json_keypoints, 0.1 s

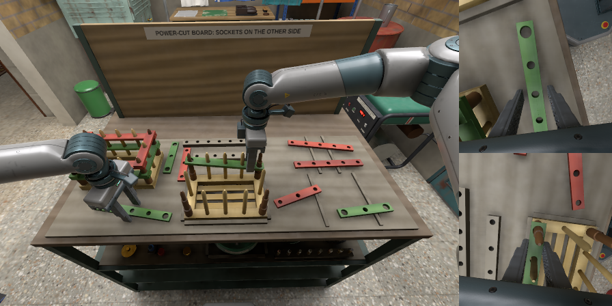R 557 -83 106, 0 1 -100, -100 1 0, 27. L 448 290 26, 0 0 -100, -98 18 0, 46. Base. Camera 150 -14 594, 68 -1 -73, -2 -100 -1
{"right": {"points": [557.7, -84.5, 225.6, 580.8, -83.0, 105.5, 533.7, -82.6, 105.7]}, "left": {"points": [447.5, 289.9, 146.0, 415.2, 296.0, 25.9, 480.2, 284.0, 26.0]}, "base": [0.0, 0.0, 0.000]}

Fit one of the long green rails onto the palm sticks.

{"right": {"points": [557.0, -84.0, 218.4, 566.7, -83.3, 98.4, 546.7, -83.1, 98.4]}, "left": {"points": [447.6, 290.0, 146.2, 415.3, 296.1, 26.2, 480.2, 284.1, 26.2]}, "base": [0.0, 0.1, 0.000]}
